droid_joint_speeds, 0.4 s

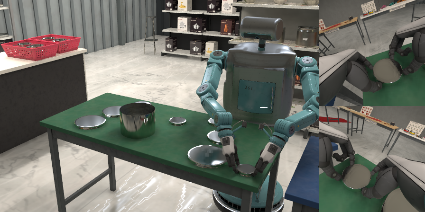R joints 75 3 -62 43 48 -45 44, 712 1 15, 0 41 -91, 100 1 0, 28, tips 15 17 124, 15 77 126, 6 44 74. L joints 74 16 -63 53 55 -45 41, 712 82 16, 0 -41 -91, -100 -1 0, 28, tips 14 -17 125, 15 -76 126, 6 -44 74. Torso joints 236. Base. Camera 2035 171 803, -86 -35 -36, -37 93 -1

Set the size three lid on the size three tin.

[0.00, -0.02, 0.00, -0.02, -0.02, 0.00, 0.01, 0.86, 0.002, 0.013, -0.001, 0.000, -0.010, -0.002, 0.000, 0.000, -0.009, 0.00, -0.01, 0.00, 0.00, -0.01, 0.00, 0.01, 0.86, 0.002, 0.003, -0.002, 0.001, 0.014, -0.004, 0.000, 0.001, -0.008, -0.001, 0.000, 0.000, 0.000]
